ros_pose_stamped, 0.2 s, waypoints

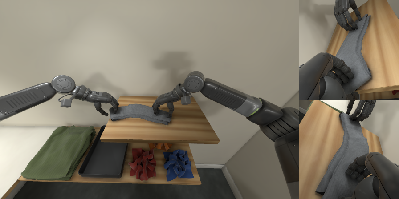R 454 -66 348, 0 0 -100, 35 94 0, 44, tips 15 17 125, 21 76 126, 4 76 125, -12 77 122, -28 79 109. L 461 204 352, 6 -16 -99, -35 92 -17, 27, tips 15 -26 124, 21 -68 125, 4 -68 125, -13 -69 122, -27 -71 110. Base. Head 0 35. Camera 80 1 707, 81 0 -58, 0 -100 0
right_pose: {position: {x: 0.4535, y: -0.0657, z: 0.3477}, orientation: {x: 0.177, y: 0.984, z: 0.002, w: 0.001}}
right_gripper: {position: 0.0442}
right_thumb: {thumb_x: 0.0152, thumb_y: 0.0171, thumb_z: 0.1246}
right_index: {index_x: 0.0211, index_y: 0.0764, index_z: 0.1255}
right_middle: {middle_x: 0.0039, middle_y: 0.0763, middle_z: 0.1253}
right_ring: {ring_x: -0.0125, ring_y: 0.0770, ring_z: 0.1220}
right_little: {little_x: -0.0280, little_y: 0.0791, little_z: 0.1092}
left_pose: {position: {x: 0.4611, y: 0.2037, z: 0.3523}, orientation: {x: -0.178, y: 0.980, z: -0.082, w: 0.014}}
left_gripper: {position: 0.0269}
left_thumb: {thumb_x: 0.0151, thumb_y: -0.0258, thumb_z: 0.1239}
left_index: {index_x: 0.0211, index_y: -0.0677, index_z: 0.1251}
left_middle: {middle_x: 0.0038, middle_y: -0.0677, middle_z: 0.1250}
left_ring: {ring_x: -0.0125, ring_y: -0.0688, ring_z: 0.1215}
left_little: {little_x: -0.0273, little_y: -0.0710, little_z: 0.1096}
base: {forward: 0.0000, left: 0.0000, turn_left: 0.000}
head: {pan: 0.001, tilt: 0.618}

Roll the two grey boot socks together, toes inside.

right_pose: {position: {x: 0.4537, y: -0.0663, z: 0.3454}, orientation: {x: 0.174, y: 0.985, z: 0.003, w: 0.003}}
right_gripper: {position: 0.0449}
right_thumb: {thumb_x: 0.0150, thumb_y: 0.0163, thumb_z: 0.1238}
right_index: {index_x: 0.0211, index_y: 0.0761, index_z: 0.1256}
right_middle: {middle_x: 0.0037, middle_y: 0.0764, middle_z: 0.1254}
right_ring: {ring_x: -0.0125, ring_y: 0.0768, ring_z: 0.1220}
right_little: {little_x: -0.0273, little_y: 0.0796, little_z: 0.1093}
left_pose: {position: {x: 0.4612, y: 0.2034, z: 0.3507}, orientation: {x: -0.175, y: 0.981, z: -0.080, w: 0.013}}
left_gripper: {position: 0.0273}
left_thumb: {thumb_x: 0.0152, thumb_y: -0.0255, thumb_z: 0.1240}
left_index: {index_x: 0.0211, index_y: -0.0680, index_z: 0.1252}
left_middle: {middle_x: 0.0038, middle_y: -0.0673, middle_z: 0.1246}
left_ring: {ring_x: -0.0125, ring_y: -0.0687, ring_z: 0.1216}
left_little: {little_x: -0.0272, little_y: -0.0713, little_z: 0.1096}
base: {forward: 0.0000, left: -0.0003, turn_left: 0.000}
